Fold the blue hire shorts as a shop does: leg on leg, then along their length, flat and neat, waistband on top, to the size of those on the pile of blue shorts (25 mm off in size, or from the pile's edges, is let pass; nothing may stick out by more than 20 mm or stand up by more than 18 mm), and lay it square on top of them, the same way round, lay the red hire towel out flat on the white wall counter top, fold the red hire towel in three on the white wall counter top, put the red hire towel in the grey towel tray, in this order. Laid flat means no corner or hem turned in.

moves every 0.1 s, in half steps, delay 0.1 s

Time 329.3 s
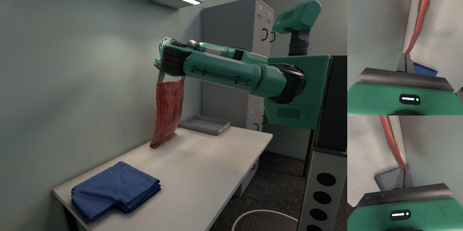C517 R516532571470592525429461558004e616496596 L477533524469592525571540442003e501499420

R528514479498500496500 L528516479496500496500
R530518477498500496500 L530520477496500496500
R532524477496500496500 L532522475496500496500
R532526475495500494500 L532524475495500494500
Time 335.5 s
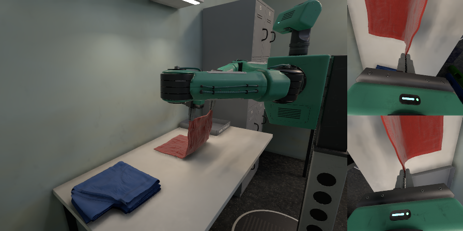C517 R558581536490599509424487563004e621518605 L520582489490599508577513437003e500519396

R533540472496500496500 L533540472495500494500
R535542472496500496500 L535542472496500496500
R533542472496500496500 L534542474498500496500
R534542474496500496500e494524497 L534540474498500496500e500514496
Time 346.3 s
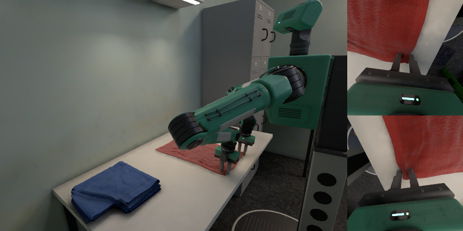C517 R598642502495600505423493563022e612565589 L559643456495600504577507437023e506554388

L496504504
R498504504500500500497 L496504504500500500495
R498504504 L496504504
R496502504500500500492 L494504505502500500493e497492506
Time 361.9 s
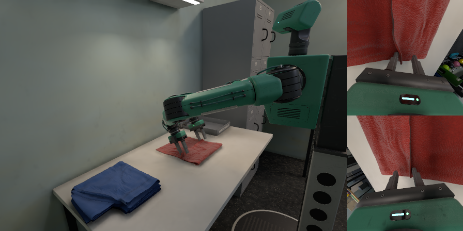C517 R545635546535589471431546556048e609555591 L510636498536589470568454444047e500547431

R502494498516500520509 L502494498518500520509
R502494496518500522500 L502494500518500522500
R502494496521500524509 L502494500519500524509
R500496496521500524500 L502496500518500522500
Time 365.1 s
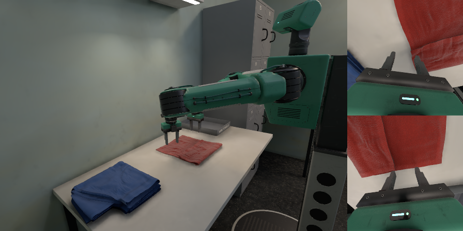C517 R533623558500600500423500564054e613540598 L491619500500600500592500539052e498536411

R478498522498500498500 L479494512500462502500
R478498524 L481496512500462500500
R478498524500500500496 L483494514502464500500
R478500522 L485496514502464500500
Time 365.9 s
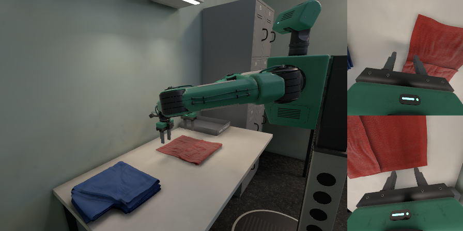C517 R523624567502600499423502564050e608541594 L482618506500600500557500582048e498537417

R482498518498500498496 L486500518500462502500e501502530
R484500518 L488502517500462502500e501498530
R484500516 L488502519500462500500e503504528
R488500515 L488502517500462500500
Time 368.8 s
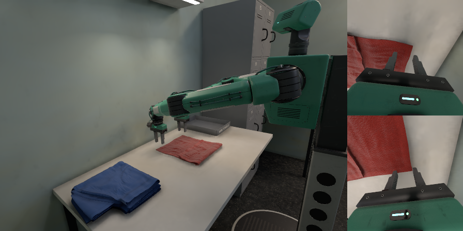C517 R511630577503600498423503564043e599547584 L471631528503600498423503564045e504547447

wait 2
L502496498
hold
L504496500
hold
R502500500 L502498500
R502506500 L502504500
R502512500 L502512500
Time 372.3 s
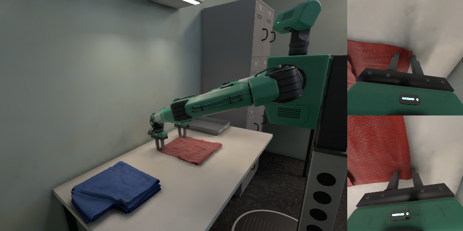C517 R511642577503600497423505564029e598554579 L472643529503600497423504564030e507555451

R508504497502500500496 L508500495500500500495
R508504495 L506500495
R508504495500500500496 L506500495500500500496
R508504495 L506500495
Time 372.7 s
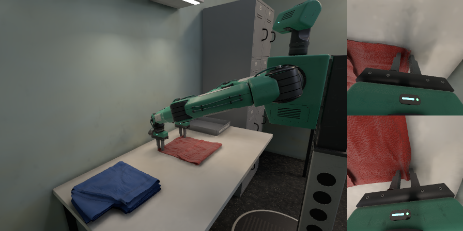C517 R512642576503600497423504564021e598554580 L473643528503600497423504564021e507555449

R508504497500500500495 L506500495500500500495
R510504495 L506500495e501496506
R510504495500500502492 L508500495500500500492
R512504495500500502492 L509498493500500500492
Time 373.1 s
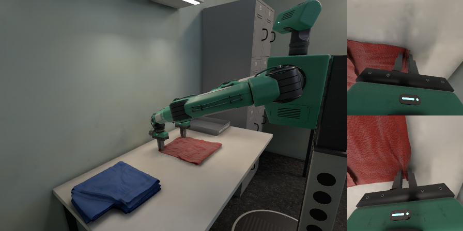C517 R513642575503600497423504564008e599554581 L474643527503600498423504564007e506553448

R513504493 L511500491
L509500493
hold
hold
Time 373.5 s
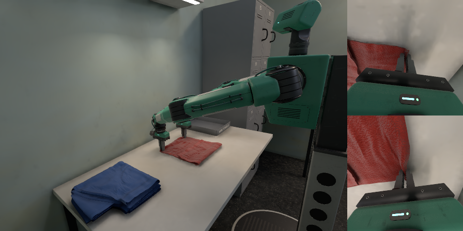C517 R514642574503600497423504564007e600554583 L475643526503600498423504564007e505553447

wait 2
R506498497 L502494498
R506494497 L502488498
R506488497 L504484498500500502500
R506480497502500502500 L506480497
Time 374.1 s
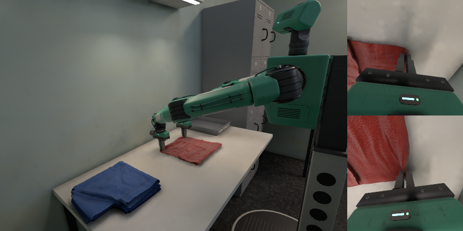C517 R515642574503600497423504564007e600553583 L475642526503600498423504564006e505553446

R506476497 L508476495500500502500
R508474495502500502500 L507474493502500502500
R507474493 L507474493502500502500
R507474493502500502500 L510474495502500504500
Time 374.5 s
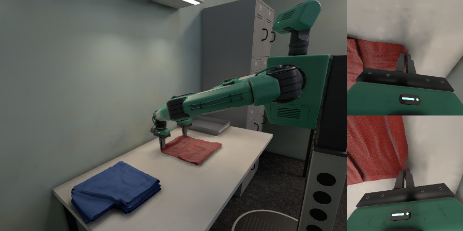C517 R516636573502600499423502564006e602550587 L476637525502600499423502564006e503550442

R508474495502500504500 L510474495
R510474495 L509476493502500502500
R511474493502500504500 L511474491502500502500
R513474491502500504500 L513472489502500504500
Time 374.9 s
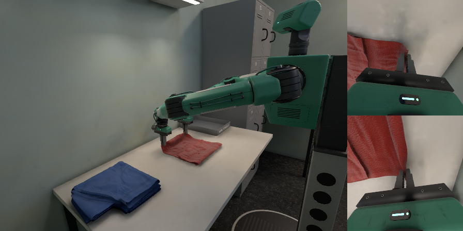C517 R517632572500600500423500564006e604547589 L478633524500600500423500564006e502547439

R517472486502500504500 L517470488505500506500
R519470486505500506500 L519470486505500506500e492480479
R520468482505500506500 L522470484505500506500
R524468481505500506500 L524470481505500506500
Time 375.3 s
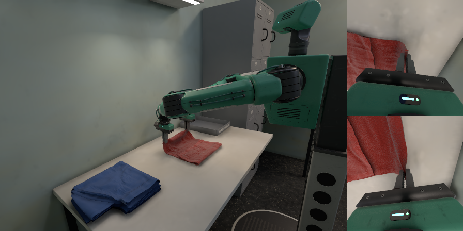C517 R520626569496600503423495564006e607543593 L481627521496600503423495564006e500544433

R526472479505500506500 L526472479505500506500
R526474479505500508500 L526474479505500506500
R524478479507500507500 L526478479507500505500
R526484479507500505500 L526484479507500507500
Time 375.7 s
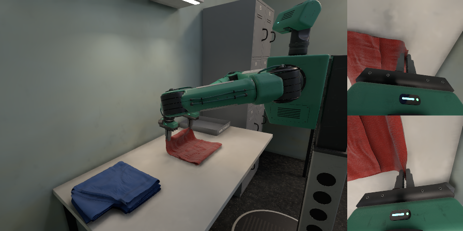C517 R525620565491599507423489563006e612538598 L486621517492599507424489564006e498540425

R526488479505500506500e507484507 L526488477507500507500
R526490479505500508500e507484507 L526492477507500507500
R528492477507500509500e513492509 L528492477507500507500e499496472
R532494475507500509500 L530494477507500507500e500492478
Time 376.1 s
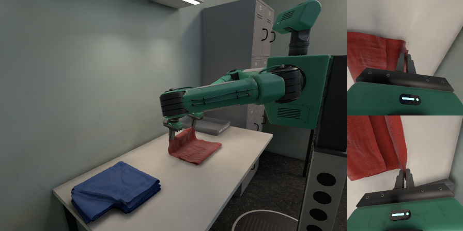C517 R531618561486598511424482563006e614534600 L491619512486598512424482563006e498539417

R532494475507500507500 L532494477507500509500e501498472
R532494475507500507500 L534496474507500509500e501500474
R530494475509500509500 L531496473507500509500e501500474
R532496475509500509500 L532496475507500509500e503508474
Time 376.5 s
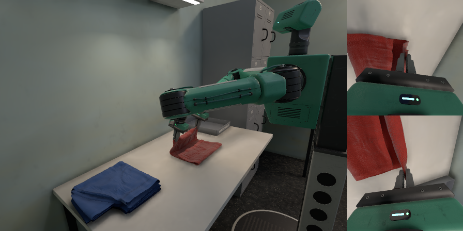C517 R537617555480597516426474561006e617533602 L498618507479596517426473562006e498538410

R532498475507500509500 L532496475507500507500e503506474
R530498475507500507500 L530498477507500507495
R530502475507500507500 L528500477507500507500
R528504477507500507500 L530504477507500507500
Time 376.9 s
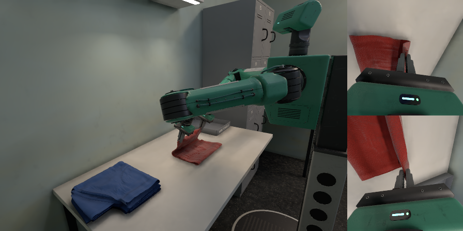C517 R544617550473593523428464559006e617534602 L505618501473594523428465560004e499539402

R530510477507500507500 L530508477507500509500e507524475
R530512477507500509500 L528512477507500509500e513542473
R528516477507500509500 L528516477507500507500e515546472
R528520477507500507500 L528520479507500507500e517550472
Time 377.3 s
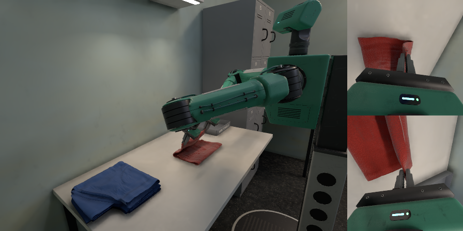C517 R549620545467591527430458558006e617536602 L510620497468591526430459558004e501544398

R526522479507500505500 L526522479507500509500e519550474
R526522479505500508500 L524522479507500507500e521548474
R524522481505500508500 L524520481507500507500e520542476
R522520482505500506500 L524520483505500508500e522546478
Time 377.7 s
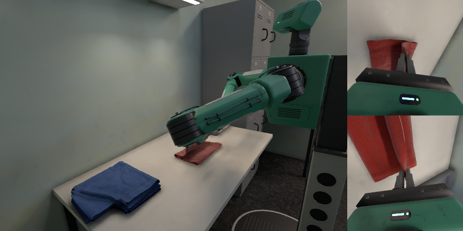C517 R554625541463588530432452556006e616541600 L515625493463588531432452556004e505554391

R522520484504500504500 L520520484505500506500e524544477
R523522486505500506500 L518522484505500506500e524540477
R521522486505500506500 L519522486505500506500e526540479
R520524484504500504500 L521522486505500506500e528542479
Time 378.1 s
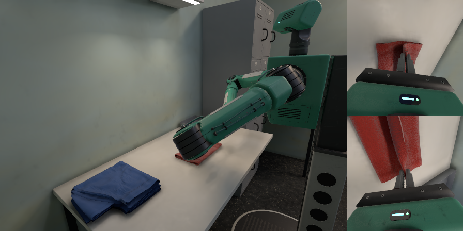C517 R559629538459585533434447554006e615546598 L519630489460585533435448555004e510563386

R517522486502500504500 L519522486e528540479
R515520488502500504500 L515520488502500504500e526536481
R513516491502500504500 L511516493502500504500e523528486
R511512493 L510512495502500504500e517520490
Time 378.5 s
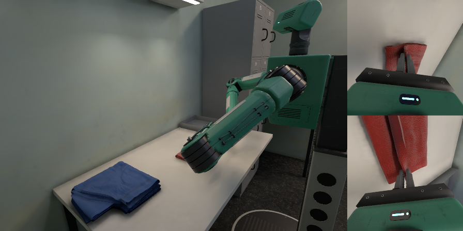C517 R562634535457583535436445553006e614551596 L522635486458583535436445554004e516571381

R508508497 L508506495e510512495
hold
hold
hold
hold
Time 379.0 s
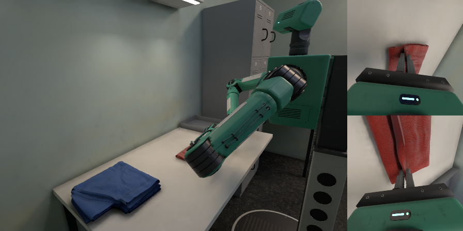C517 R563636534457583535436444553006e614553595 L523636486457583536437444553004e518574380

R504496498500500500508 L504496500500500500510
R506492497500500498514 L506494497498500498516e506506497
R506490495498500496500 L506492495498500496500e510510495
R506492495496500496510 L508492495497500494510e508510497
R506492497495500494500 L508492497495500494500e504508502
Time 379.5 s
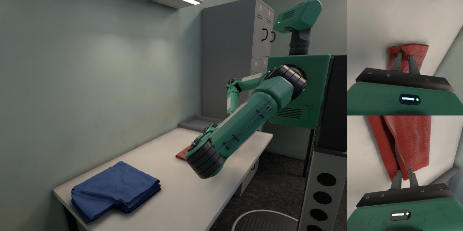C517 R563635534458584535435446553020e613552595 L524636485458584535436446554020e519575379

R506492497493500493510 L506492499493500495510e504508504
R504494500491500491500 L504492500491500491500e505512506
R504498500489500487510 L504496498489500487510e505514510
R502498502484500482500 L502496498484500482500
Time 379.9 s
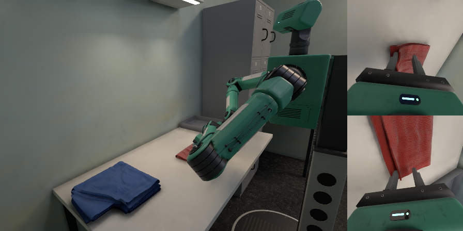C517 R564634533463588530432452556040e614550597 L525634485463588531433452556040e521577379

R502496500482500478510 L502496500482500478510
R502498500479500476500 L502498502479500476500
R502498500477500474510 L502498500477500474510
R502496500479500476500 L502496500477500476500
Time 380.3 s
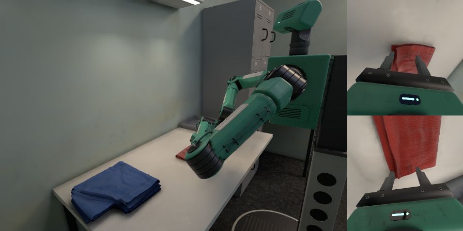C517 R564633533478596519426471561060e617547599 L525634485478596519426471561060e519577384

R502496500482500480510 L502494500482500480510
R502496500484500486500 L502494500486500483500
R504494500489500489500e502492504 L504492500491500489500
R504488500 L504488500495500494500
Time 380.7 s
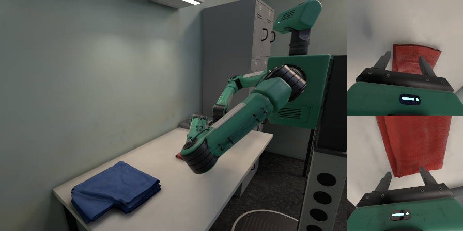C517 R564633533493600505423491563080e619546601 L525633485493600506423491564080e516577390

R504482498500500498500 L504482498498500498500
R504474498500500498500 L504474498
R504466498 L504466498
R504460500 L504460498
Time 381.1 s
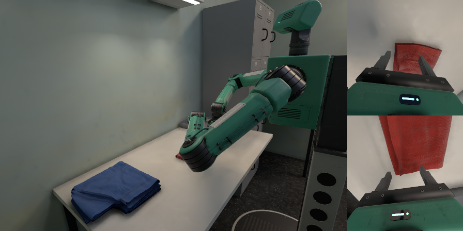C517 R564630533496600503423495564080e618543601 L525630484496600503423495564080e515576391

R506462497 L504462498
R504466498 L506468497498500500500
R504472498 L504472498
R504484500 L502482500
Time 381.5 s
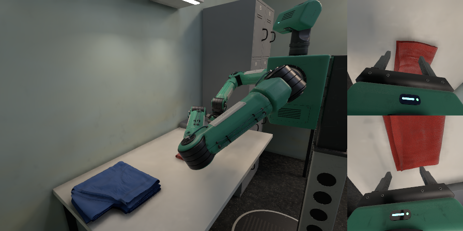C517 R565622532496600503423495563080e619539603 L526622484496600503423495564080e514574391

hold
hold
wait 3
L502500500
hold
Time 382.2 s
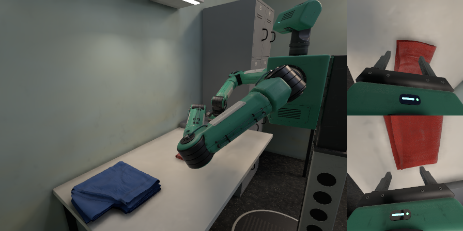C517 R565620532496600503423495564080e619538603 L526620484496600503423495564080e513573391

hold
hold
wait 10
R504510500500500500495 L506510501500500500495
R506524501500500500491 L508524503500500500490e502504504
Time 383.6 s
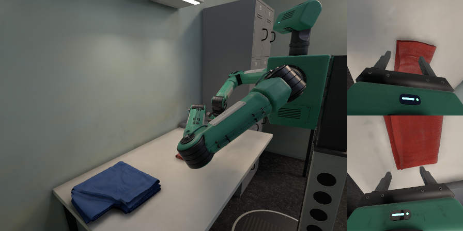C517 R565620532496600503423495564080e619538603 L525621484496600503423495564080e513573391

R508534501 L510532503
R510536501500500502495 L510534503500500502496
R510538501 L512538503
R510538501500500502496 L510538503502500500495
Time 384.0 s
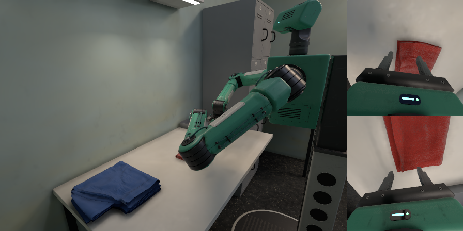C517 R566628532496600503423495563066e620542602 L527628485496600503423495564066e515575392

R506534501 L508534501
R506530499 L504530502
R504524500e495510494 L504524502
R502522500 L504520502
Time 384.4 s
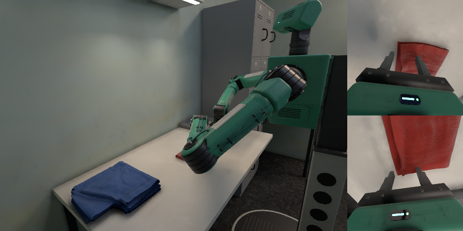C517 R568635533496600503423495564062e620547602 L529636485496600503423495564061e517578391

R502520500 L502518500
R502518498 L502518500
R502516500 L502516500
R502512500 L502512500
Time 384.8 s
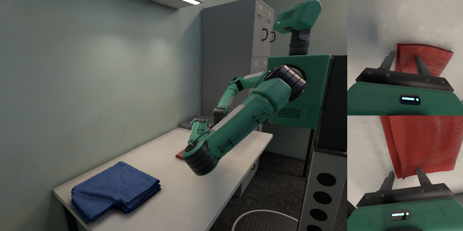C517 R567640532496600503423495564062e620549601 L529640485496600503423495564061e518580392

R502510500 L502510500
R502506500 L502506500
R502504500
hold
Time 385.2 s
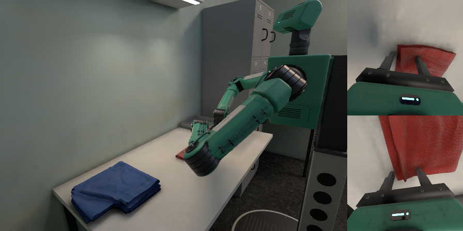C517 R567641532495600503423494564062e620550600 L529642485496600504423494564061e518581392

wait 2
R502502500498500496500 L502502500498500498500
R502504500495500494495 L502502500496500496495
R500504502 L500502502496500496500
R500504504498500498494 L498502502498500498495
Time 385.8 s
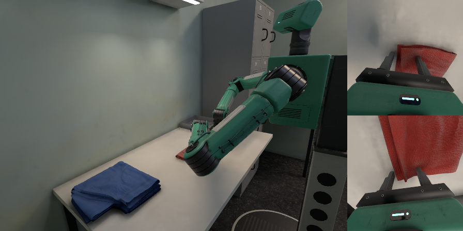C517 R567641533497600502423496564058e620550600 L529642485497600502423496564057e518581392

R498504504 L498502502
R500504504500500498494 L498502502500500498493
R498504504 L496502504
R498504504500500498495 L496502504498500500496
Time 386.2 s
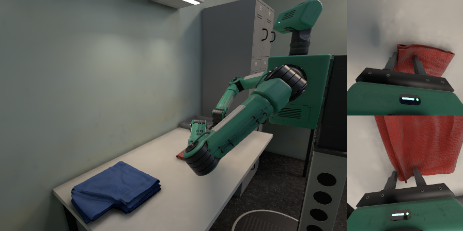C517 R566641533497600502423496564046e620550601 L528642486498600502423497564044e518581393

R498504504 L496502504498500500500
R498504504498500498495 L498502504500500500495
R496504504 L496502504
R498504504500500498496 L498502502500500498495
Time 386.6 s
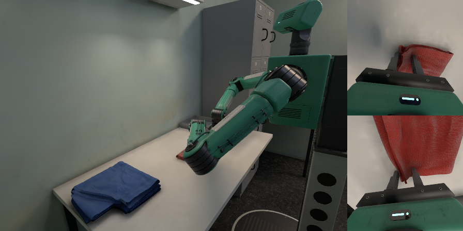C517 R566641534497600502423497563035e620550600 L527642487498600502423497564036e518581394

R499504506 L496502502
R499504506500500500494 L496502502498500500494
R497504506 L496502504e495496509
R498504504500502498496 L496502504500500500495
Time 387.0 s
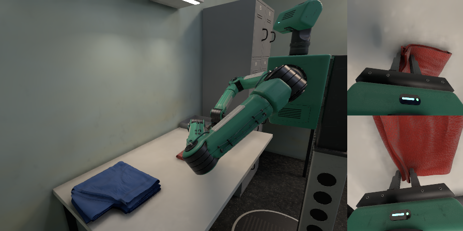C517 R565641535497600502423497563025e619549600 L526642488498600501423497564025e517581395

R497504506
R498504504500500500494 L496502502500500500495
R499504506 L496502502
R499504506498500500492 L496502504498500500492
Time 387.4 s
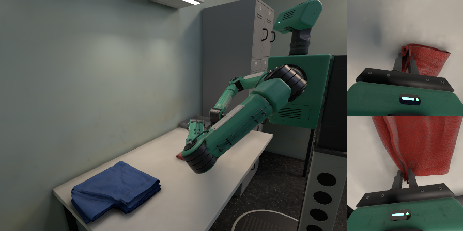C517 R564641535498600502423497564017e619549600 L525642488498600502423497564017e517581395

R497504506500500498492 L494502505498500500492
R497504506500500498494 L494502505500500500494
R496504504500500500494 L496502502500500500494
R500504504500500500495 L500502500500500500495
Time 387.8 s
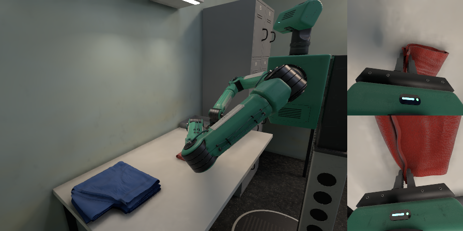C517 R563641536498600501423498563010e619549600 L524642489498600502423497564010e517581396

R502504502500500500495 L502502500500500500495
R502504502500502500495 L502502500500500500495
hold
hold
R502498502 L500496500
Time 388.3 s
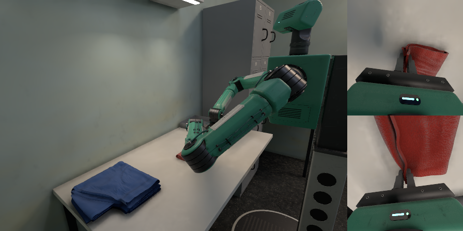C517 R562641536498600501423497564009e619549601 L524642489498600502423497564010e517581396

R500488504 L500488500
R500480504 L500478500
R500474504 L500472502
R500470502 L498468502
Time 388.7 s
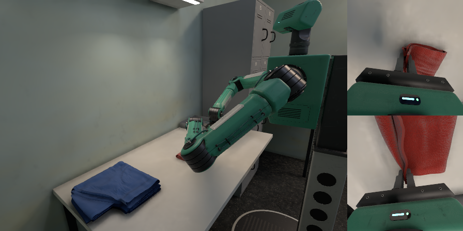C517 R562639537498600501423497564009e620548601 L524640489498600502423497564010e516580396

R500468502 L498468502
R496468502 L498468502
R494466505 L496468504
R495466507e496476502 L495466507
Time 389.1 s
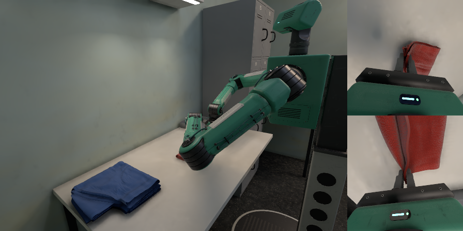C517 R561633537498600501423497564009e620544602 L523633490498600502423497564010e515578397

R493466509 L493464509500500502500
R491464511502498502500 L491462509
R491462511 L491462509500500502500
R489462511502500502500 L491462509502500502500e487482511
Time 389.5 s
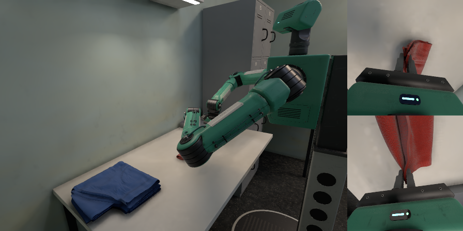C517 R559625539497600502423497564009e620539603 L521626492497600502423497564010e513576399

R489462511 L489462509
R489462509502500502500 L489464511502500502500
R491462509 L489462511
R493462509502502502500 L487460511500500502500
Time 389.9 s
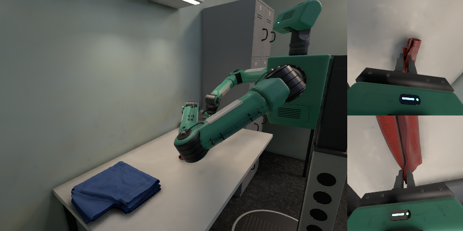C517 R556617542496600503423495564009e620535604 L518618494496600503423495564010e511573400

R491460507 L485458512500502502500
R490460505500504502500 L483458512500504502500
R490460505500506502500 L481460512502506502500
R494464505502506502500 L485466510502506502500
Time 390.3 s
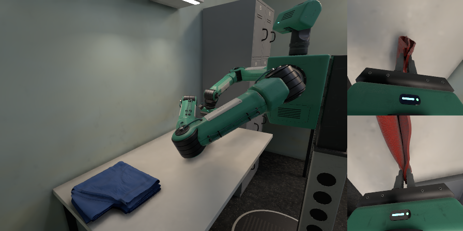C517 R554609543495600504424494565009e621530604 L514610497496600504424494565010e509570403

R496472502502504502500 L491472507500506502500
R498484500 L496484504500504502500
hold
R502498500500502500500 L500498500
